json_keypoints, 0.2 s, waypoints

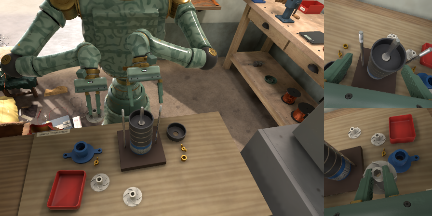R 467 -165 182, 70 0 -71, -1 -100 -1, 18. L 509 21 251, 71 1 -70, 0 -100 -1, 94. Base. Camera 998 -91 782, -63 22 -74, 23 97 10
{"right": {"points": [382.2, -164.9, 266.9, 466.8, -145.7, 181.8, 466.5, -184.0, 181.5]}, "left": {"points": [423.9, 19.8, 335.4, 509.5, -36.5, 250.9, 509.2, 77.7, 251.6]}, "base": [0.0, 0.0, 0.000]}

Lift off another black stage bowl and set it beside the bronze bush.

{"right": {"points": [379.7, -168.3, 244.0, 464.4, -158.1, 158.9, 464.3, -178.1, 158.8]}, "left": {"points": [425.3, -2.6, 331.6, 510.9, -59.8, 247.7, 511.3, 54.4, 247.8]}, "base": [-0.1, 0.0, 0.000]}
